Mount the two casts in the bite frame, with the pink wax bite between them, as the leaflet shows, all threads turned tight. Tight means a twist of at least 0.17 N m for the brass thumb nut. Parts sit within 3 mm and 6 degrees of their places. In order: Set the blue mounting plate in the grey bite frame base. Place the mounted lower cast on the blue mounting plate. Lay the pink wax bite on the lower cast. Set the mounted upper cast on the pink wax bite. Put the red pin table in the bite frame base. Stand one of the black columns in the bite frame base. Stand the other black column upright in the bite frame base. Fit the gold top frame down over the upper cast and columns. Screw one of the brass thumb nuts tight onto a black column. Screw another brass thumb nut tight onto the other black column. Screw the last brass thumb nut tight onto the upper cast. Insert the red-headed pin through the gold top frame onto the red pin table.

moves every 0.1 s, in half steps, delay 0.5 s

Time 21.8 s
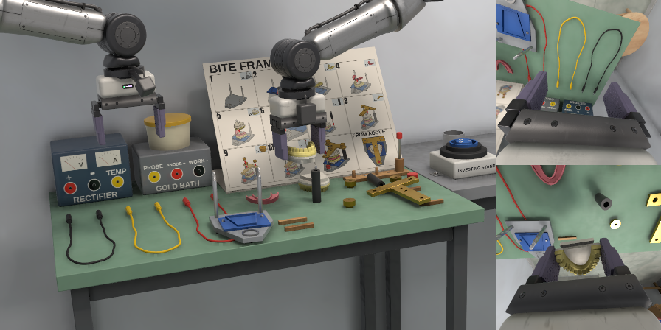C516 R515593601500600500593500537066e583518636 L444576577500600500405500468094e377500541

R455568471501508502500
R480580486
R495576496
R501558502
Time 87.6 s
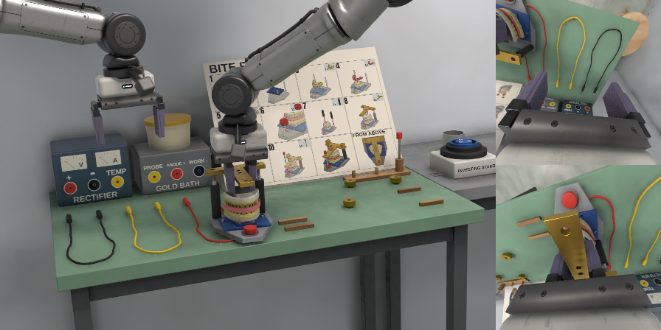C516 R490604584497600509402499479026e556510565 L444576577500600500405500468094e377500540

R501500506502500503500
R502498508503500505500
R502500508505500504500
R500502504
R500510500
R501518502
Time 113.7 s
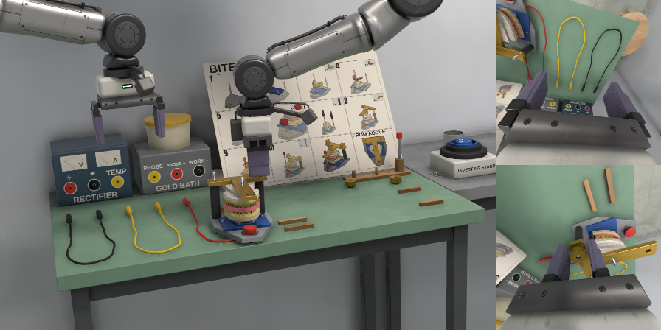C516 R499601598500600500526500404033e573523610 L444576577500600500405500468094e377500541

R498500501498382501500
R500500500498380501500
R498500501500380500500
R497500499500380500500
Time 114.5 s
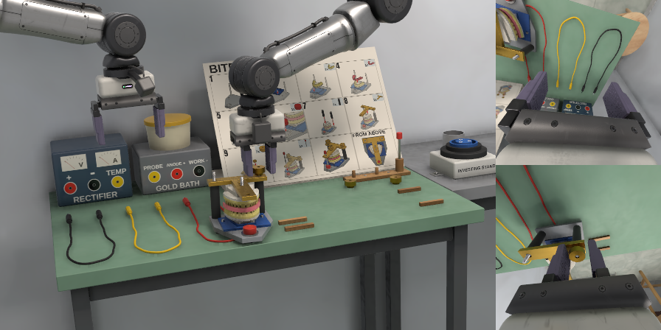C516 R499601598500600500590500544033e560525643 L444576577500600500405500468094e377500541

R501500497500432500500e491498505
R499500498500452500500e502502499
R498500501500474500500
hold
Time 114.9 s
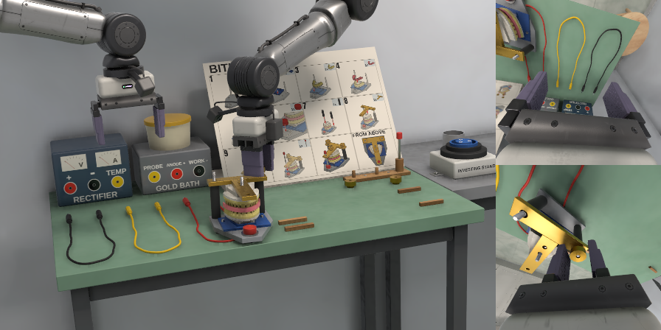C516 R499601599500600500527500596033e548523656 L443576577500600500405500468094e377500541

hold
hold
hold
hold
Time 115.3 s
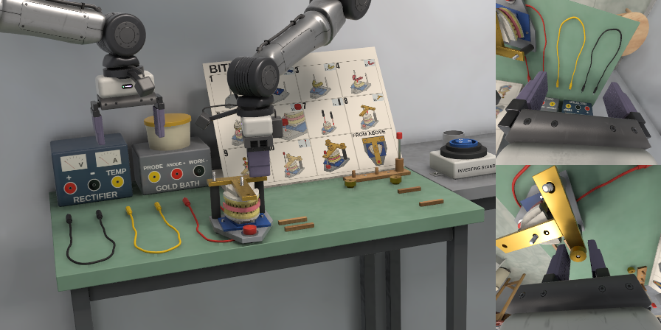C516 R499601598500600500489500599026e547523656 L444576577500600500405500468094e377500541

R499498498498550501500
R497498499498598501500
R502500499500618500500
R500500500500620500500
R501500502500620500500
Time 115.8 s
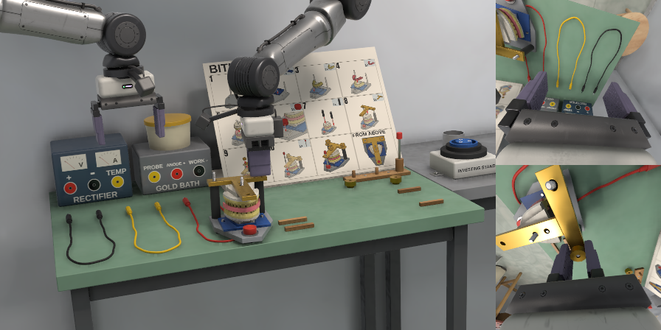C516 R499601598500600500489500599023e547523656 L444576577500600500405500468094e377500541

R501500502500620500500
R501500502502620499490
R501500502501620497500
R501500502499620498500
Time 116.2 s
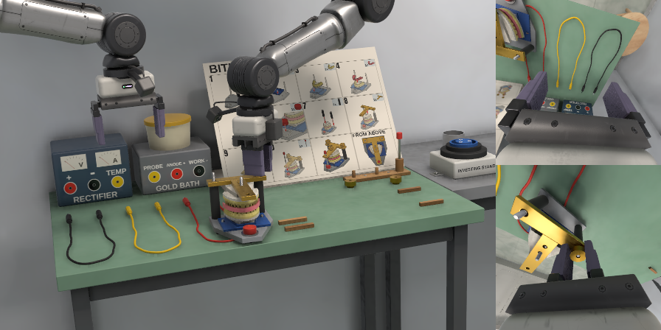C516 R498601598500600500562501578023e559525644 L444576577500600500405500468094e377500541

R503500501500620500500
R503498501502620499500
R500498500501620497500
R498498501500620500500
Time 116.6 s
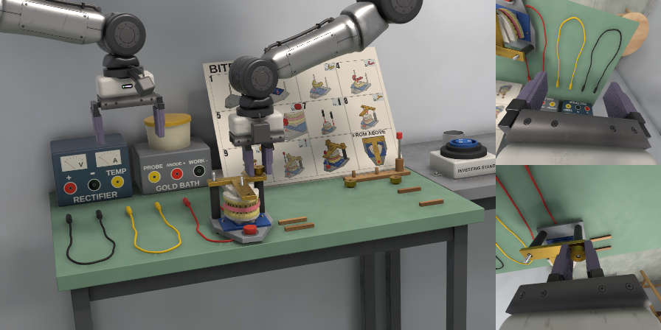C516 R498601598500600500600500501023e569525628 L443576577500600500405500468094e377500541

R500498500500620500500
R500498500500620500500
R500498500500620500500
R500498500500620500500
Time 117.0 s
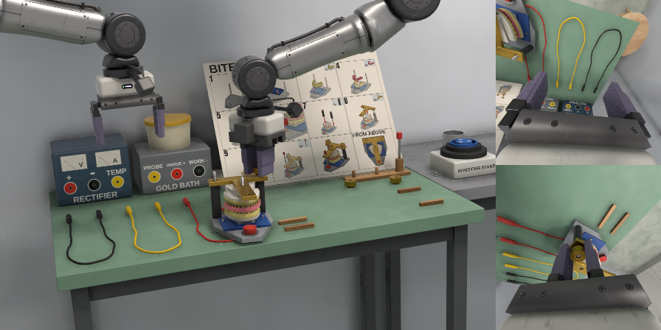C516 R499601598500600500564500423023e573523610 L444576577500600500405500468094e377500541

R499498498500620500500
R499498498500620500500
R499498498500620500500
R497498499500620500500
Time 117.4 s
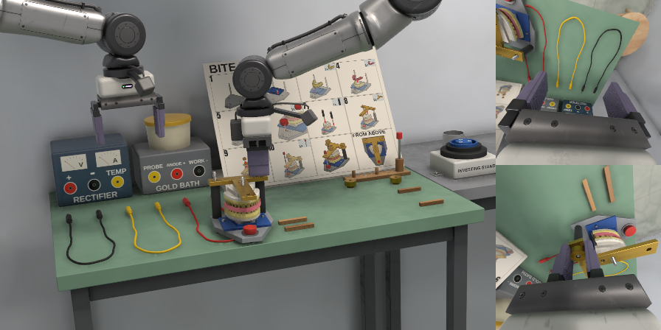C516 R499601598500600500481500402023e572519592 L444576577500600500405500468094e377500541

R497498499500620500500
R496498498500620500500e424460432
R496498498500620500511e425464445
R496498498500620500500e447476467
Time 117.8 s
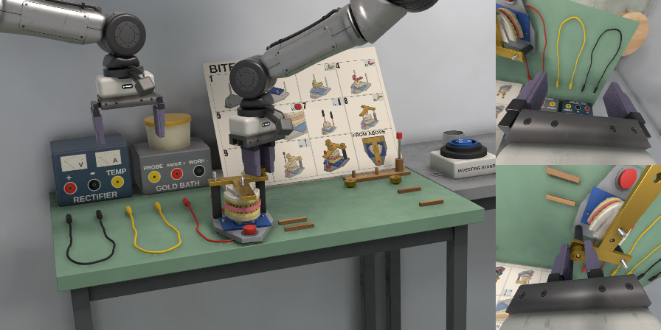C516 R499601598500600500412500453023e564512573 L444576577500600500405500468094e377500541

R496498498500612500500e482492490
R496500500500570500500e501502502
R498500504500526500500
hold
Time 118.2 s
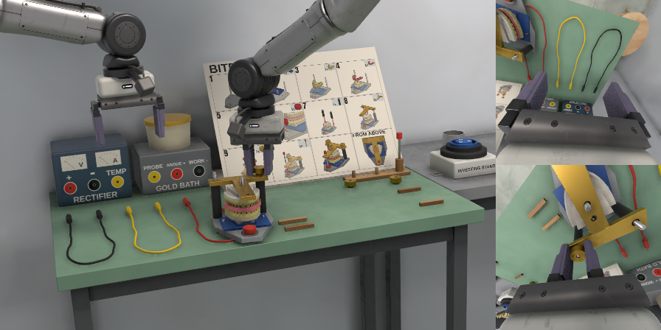C516 R499601598500600500408500539023e549504558 L444576577500600500405500468094e377500541

hold
hold
hold
R500500500501450502500
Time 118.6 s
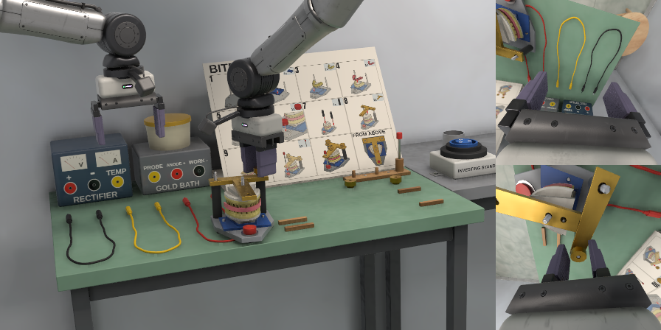C516 R499601598501600500441500581034e546503557 L444576577500600500405500468094e377500541

R500500500501402502500e574536553
R505502501500382500500
R503502501499380498500
R502502499500380500500
R503500501498380501500e557536590
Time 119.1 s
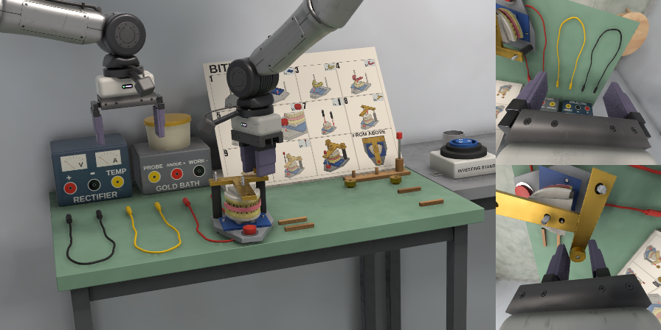C516 R498601598500600500431500572034e549504558 L443576577500600500405500468094e377500541

R503500501498380501500
R499500503500382500500
R500500500500382500500
R500500500500380500500e518526595
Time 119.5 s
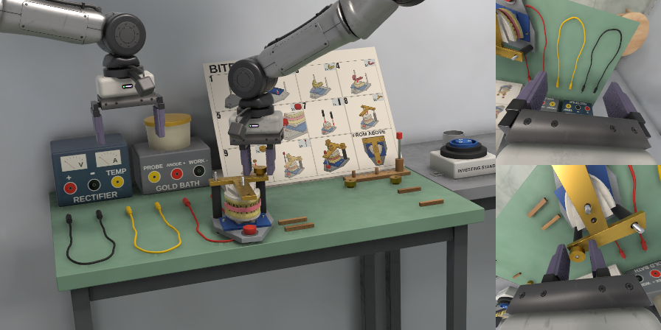C516 R499601598500600501400500493034e564513573 L443576577500600500405500468094e377500541

R500502500500380500500
R498502501500382500500
R500500500497382499500
R501500502499380498500
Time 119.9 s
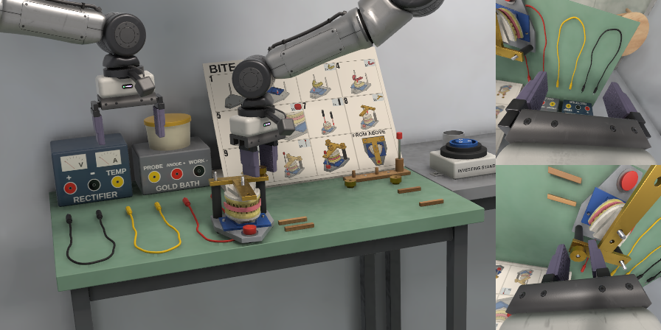C516 R499601598500600500442500418034e572519592 L444576577500600500405500468094e377500541

R498500501500380500500
R499500498500382500500
R500500500500382500500e472506585
R500500500498380501500
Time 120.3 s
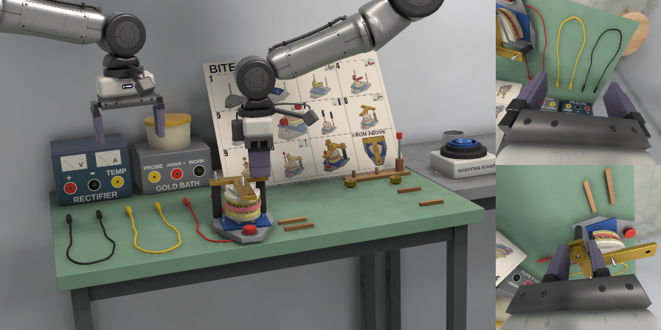C516 R499601598500600500526500404034e573523611 L444576577500600500405500468094e377500541

R498500501497380499500
R499500498499382498500
R498500501500382500500
R498498501500380500500
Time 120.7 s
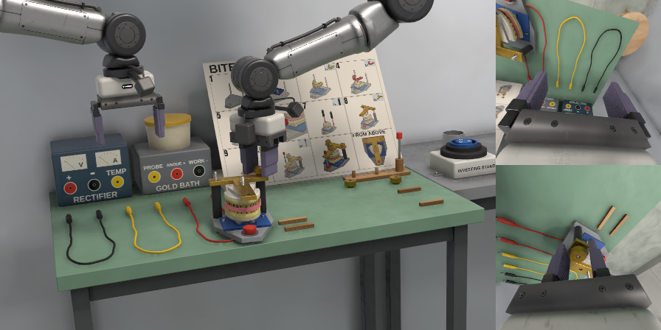C516 R499601598500600501591500459034e569525628 L444576577500600500405500468094e377500541

R500498500500380500500
R500500500500384500500
R500500500499396498500e457492538
R498500501499410498481e484496512
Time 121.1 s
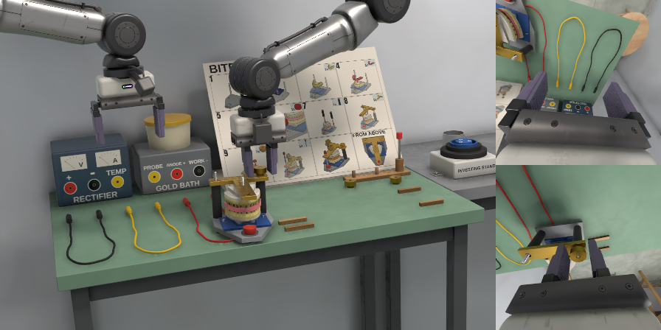C516 R499601598500600500590500544034e560525644 L444576577500600500405500468094e377500541

R501500497497432499500
R500500500498452501500e494498506
R498500501500474500500
R502500499
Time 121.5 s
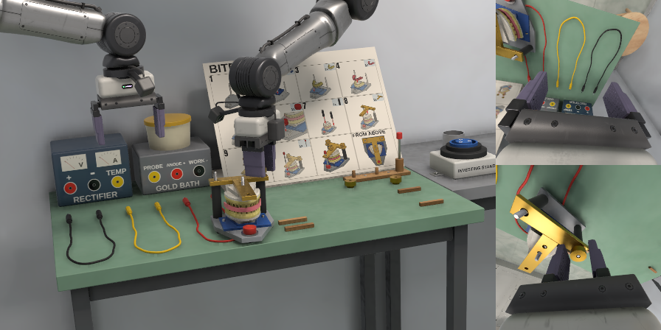C516 R499601599500600501527499596034e548523656 L443576577500600500405500468094e377500541

hold
hold
hold
hold
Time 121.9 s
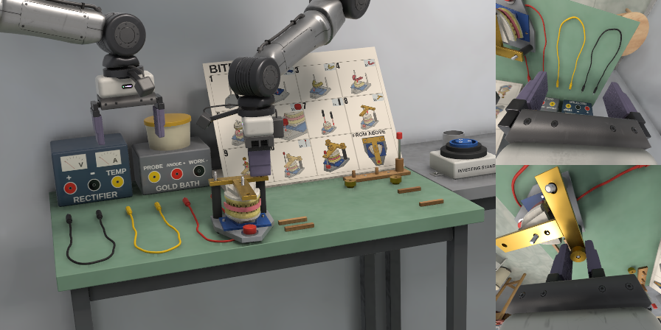C516 R499601598500600500489500599024e547523657 L444576577500600500405500468094e377500541

R500500500500548500500
R500500500500598500500
R502500499500620500500
R500500500501620502500
R500500500502620499500
R500500500502620499500
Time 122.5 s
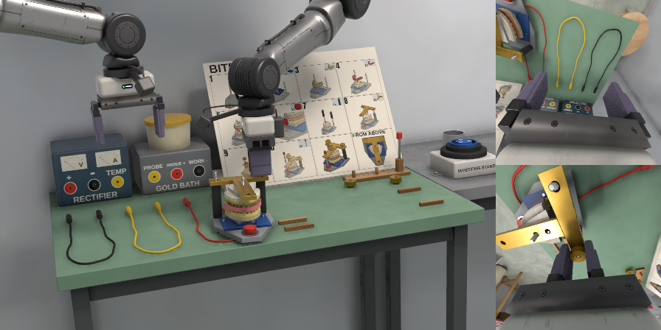C516 R499601598500600500492500600023e549523655 L443576577500600500405500468094e377500541

R500500500502620499500
R500500500500620500500
R500500500500620500500
R500500500500620500500
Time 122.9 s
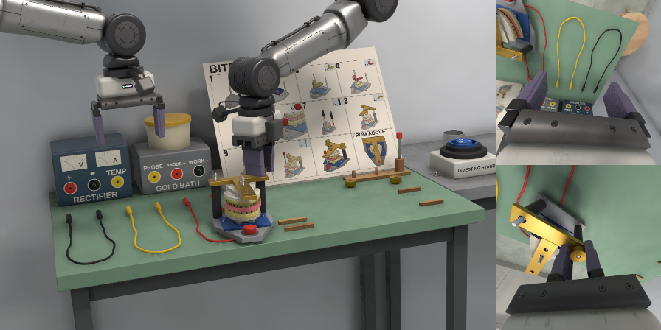C516 R499601598500600499571501571023e562525641 L444576577500600500405500468094e377500541

R500500500502620499500
R500500500500620500500
R499500498500620500500
R499500498500620500500
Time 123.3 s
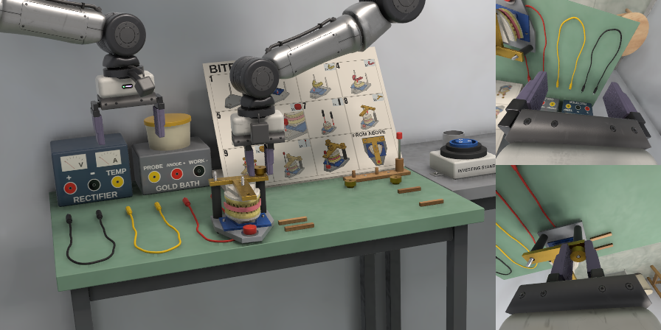C516 R499601598500600499599500490023e571525625 L444576577500600500405500468094e377500541

R499498498500620500500
R500498500500620500500
R498500501500620500500
R498500501500620500500
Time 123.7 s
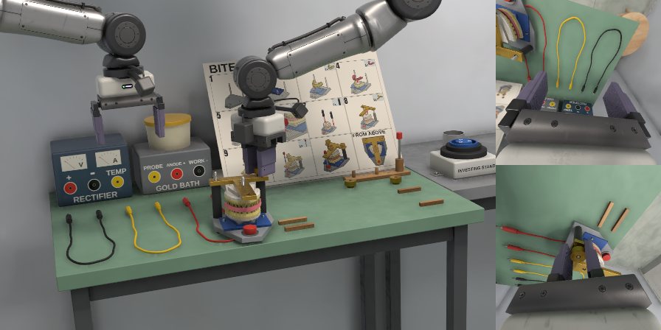C516 R499601598500600500555500416023e574522607 L444576577500600500405500468094e377500541

R498498501500620500500
R498498501500620500500
R498498501502620499500e445466421
R500498500502618499500
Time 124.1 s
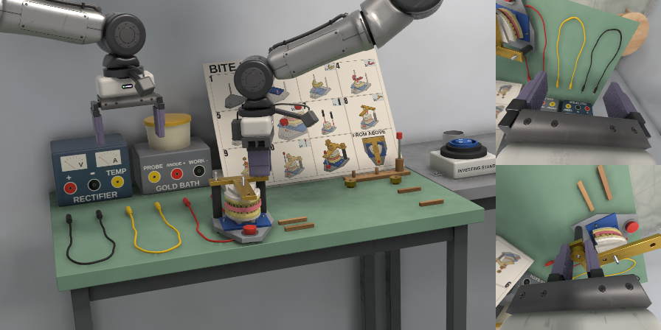C516 R499601598500600500470500405023e571518587 L444576577500600500405500468094e377500541

R500500500500620500500
R500500500500620500510
R500498500500620500500e437470458
R500498500500612500500e476488484
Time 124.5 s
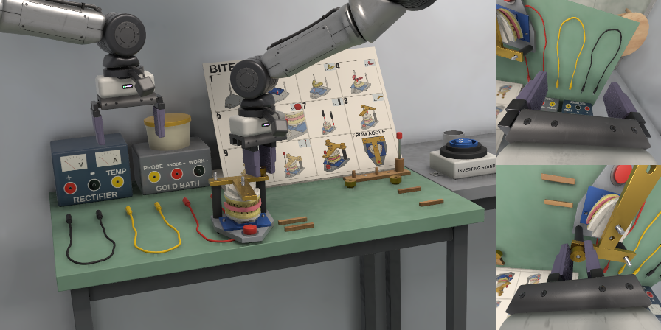C516 R499601598500600500407500463023e561511569 L444576577500600500405500468094e377500541

R500500500500570500500e499500498
hold
hold
R500500500500500500500
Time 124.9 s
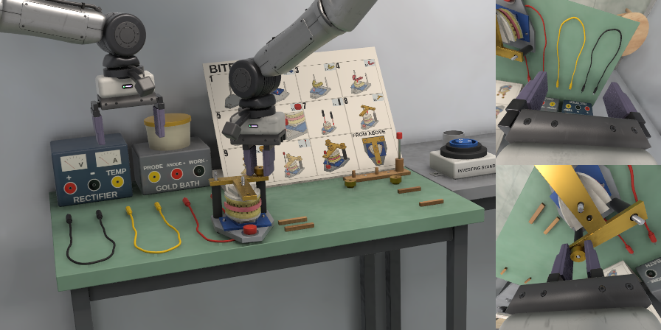C516 R499602598500600500413500549023e546503556 L444576577500600500405500468094e377500541

hold
hold
R498500501500450500500
R498500501500402500500e574536553
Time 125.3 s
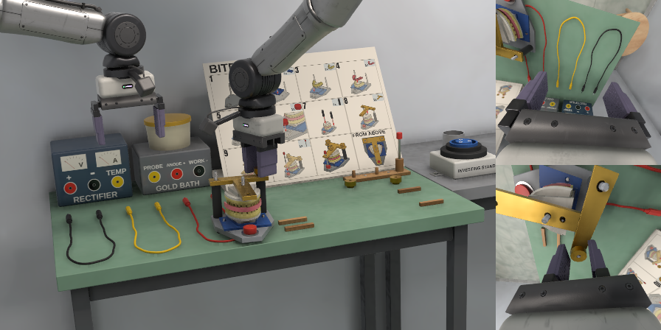C516 R499601598500600500440500580033e546503556 L444576577500600500405500468094e377500541

R504500502500380500500
R503500501500380500500
R500502500500380500500
R500502500500380500500e556538588
R501500502500380500500
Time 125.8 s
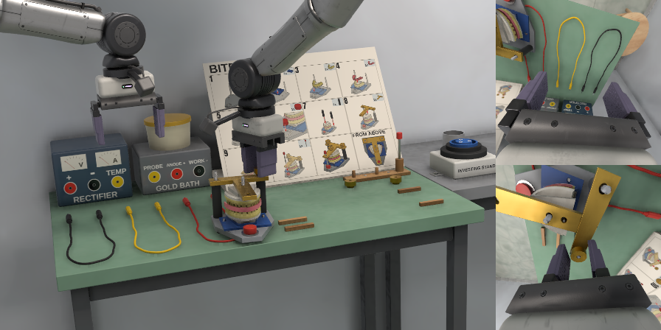C516 R499601598500600500423500564033e553506561 L443576577500600500405500468094e377500541

R501500502500382500500
R500500500497382499500
R500500500497382499500
R500500500500380500500e512522593
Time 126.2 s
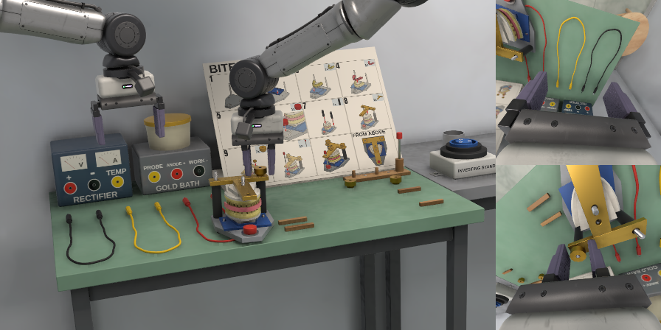C516 R499602598500600500402500481033e567514578 L444576577500600500405500468094e377500541

R500500500500380500500
R501502502500382500500
R498500501498382501500
R497500499498380501500
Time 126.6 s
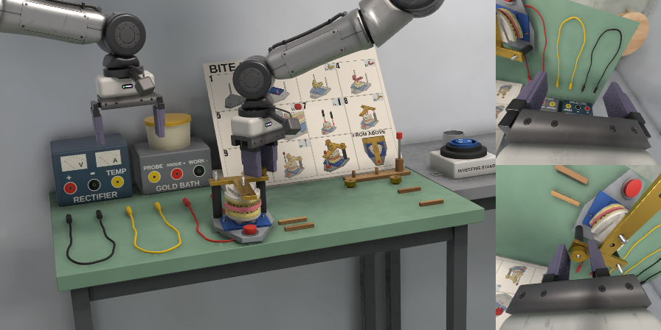C516 R499601598500600500452500413033e573520596 L444576577500600500405500468094e377500540

R498500501500380500500
R500500500500382500500
R500500500499382498500e466504583
R500500500499380498500
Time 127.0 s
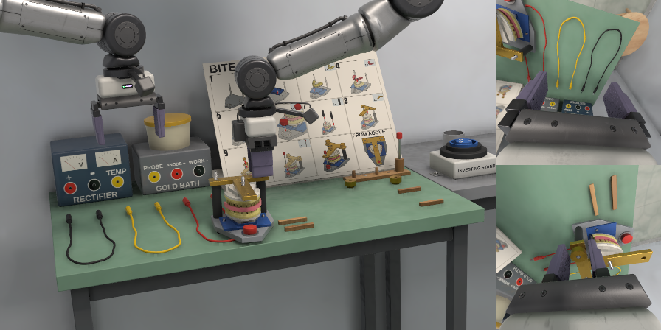C516 R500602598500600500537500407033e573524615 L444576577500600500405500468094e377500541

R498500501500380500500
R499500498498382501500
R497500499498382501500
R498500501500380500500
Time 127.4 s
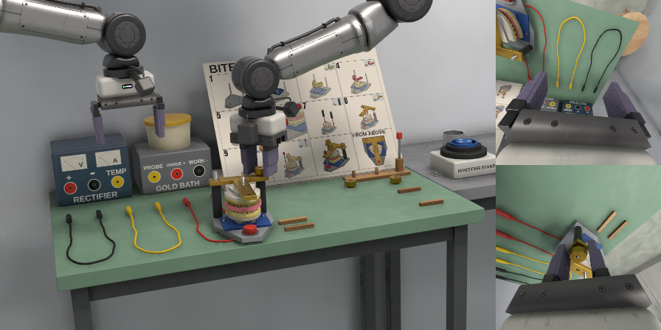C516 R499602598500600500595500469033e568525632 L444576577500600500405500468094e377500541

R500500500500382500500
R501500502499396498500e450492542
R500500500499412498482e476496519
R501500497500432500500e502500499
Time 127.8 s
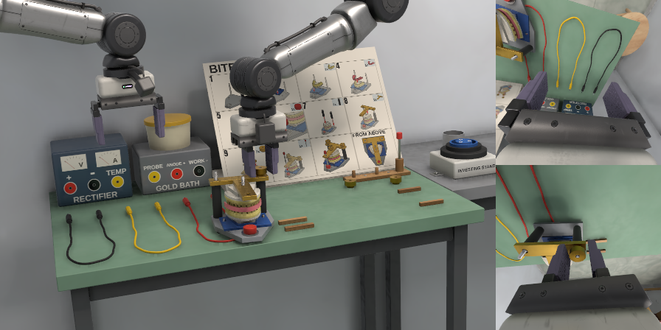C516 R499602598500600500584500554033e558525647 L444576577500600500405500468094e377500541

R501498497500450500500e503500498
R500500500500474500500
R498500501
hold
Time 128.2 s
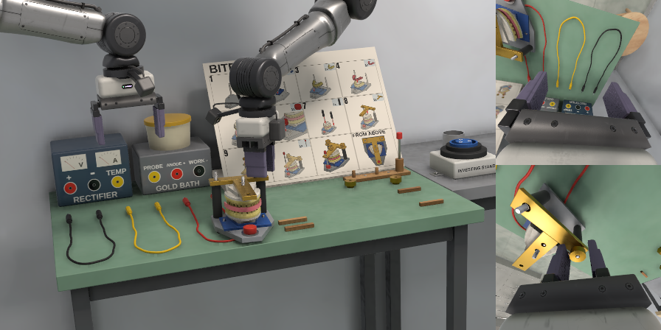C516 R499602599500600500519500598033e548523656 L443576577500600500405500468094e377500541

R500500500500500500500
hold
hold
R500500500500544500490
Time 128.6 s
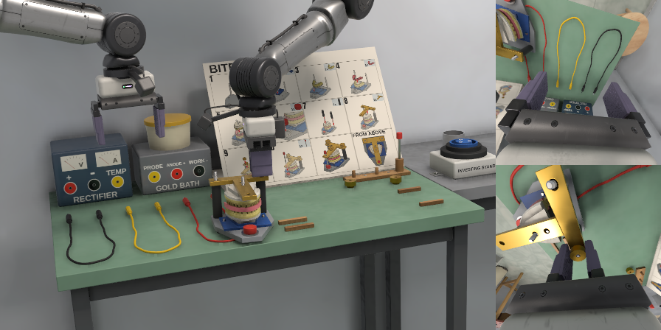C516 R500602599500600500489500599023e548523656 L444576577500600500405500468094e377500541

R500500500500588500500
R500500500500606500500
R500500500500608500500
R500500500500608500500
R500500500502608499500
R501500502502606499500
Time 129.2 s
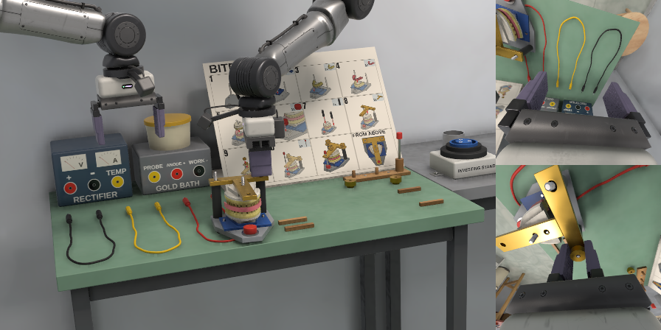C516 R499602598500600500510500600023e553524652 L443576577500600500405500468094e377500541

R501500502502606499500
R501500502502606499500
R501500502502608499500
R501500502502608499500
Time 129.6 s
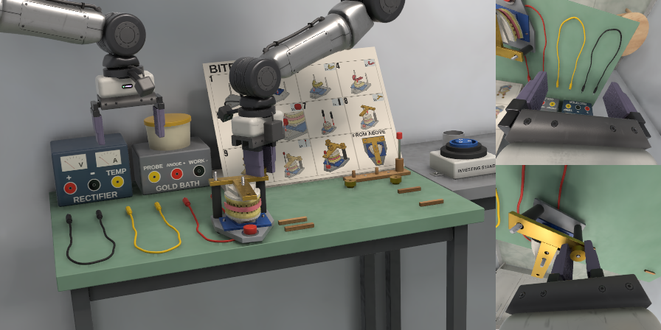C516 R499602598500600499578501563023e564525639 L444576577500600500405500468094e377500541

R501500502502606499500
R501500502500606500500
R501500502500606500500
R500500500499608498500
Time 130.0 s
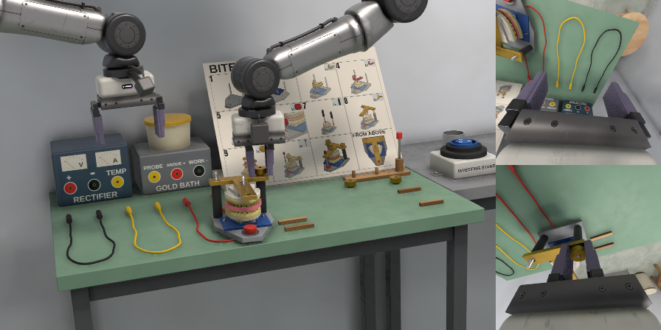C516 R499602598500600500599500489023e571525624 L443576577500600500405500468094e377500541

R500500500499608498500
R502498499500606500500
R502498499502604499500
R502500499500588500500
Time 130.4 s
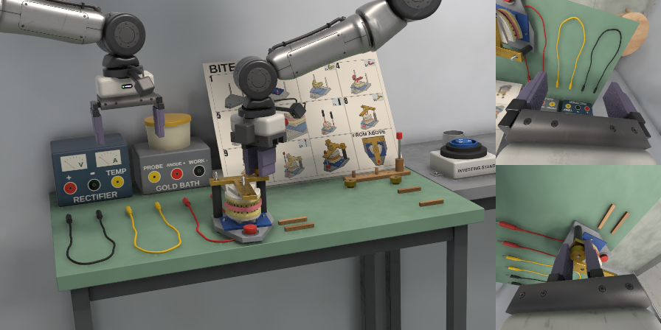C516 R499602598499600500562500422023e574522608 L443576577500600500405500468094e377500541

R498500501500568500500
R497498499500558500500
R497498499500558500500
R497498499500558500500
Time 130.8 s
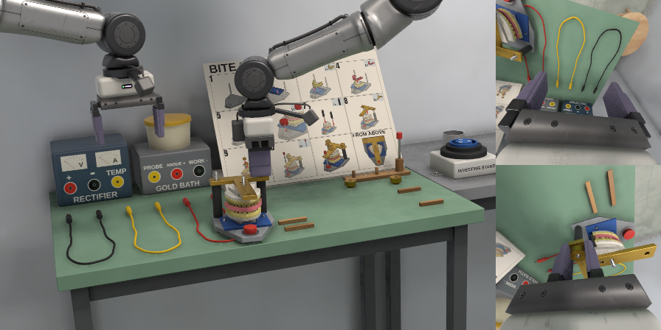C516 R500602598500600500489500401023e572519591 L443576577500600500405500468094e377500541

R497500499500558500500
R497500502501558502500e477486462
R496500505503556501500
R497500507502544499500
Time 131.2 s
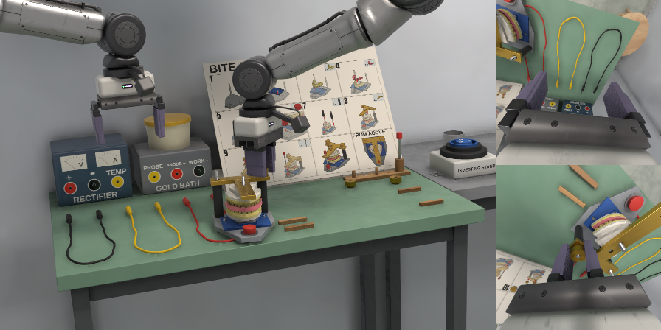C516 R500602598500600500441500419023e569515581 L444576577500600500405500468094e377500541

R498500504500530500500
R498500504501522502500
R497500502501520502500
R497500502500520500500
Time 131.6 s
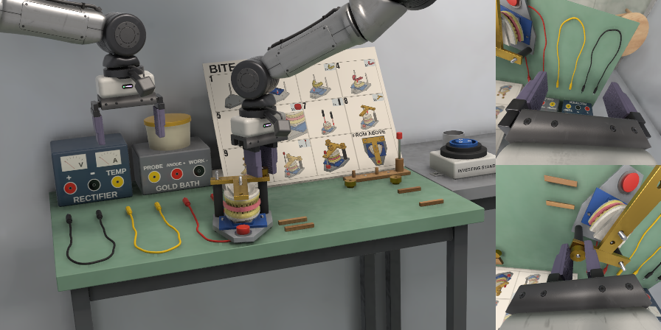C516 R500602598500600499413500450023e564512572 L444576577500600500405500468094e377500541

R498500501500522500500
R497500499500534500500
R497500499500550500500
R496500498500558500500e467482469
